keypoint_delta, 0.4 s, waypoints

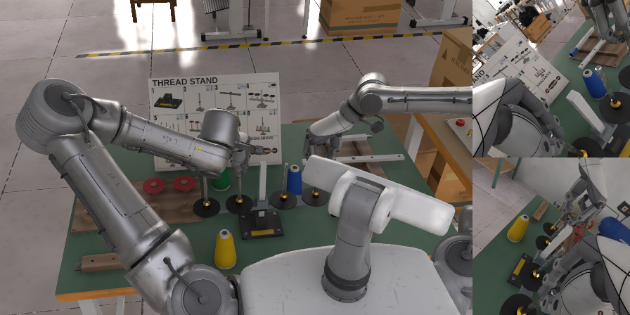R 214 807 946, 2 100 0, -100 2 -4, 0, tips 17 43 133, 25 55 134, 6 60 136, -11 45 62. L 0 806 917, -2 100 -1, -26 -1 -96, 0, tips 17 -43 134, 26 -58 135, 7 -57 135, -11 -45 62. Base. Camera 1028, -1 64 77, 100 1 0

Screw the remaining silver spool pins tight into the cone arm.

R500499498500501486497500511t500507498i499497499m500493497r499502499 L496500502493500504511500493t501491496i499506498m500504498r500499499 B500500500
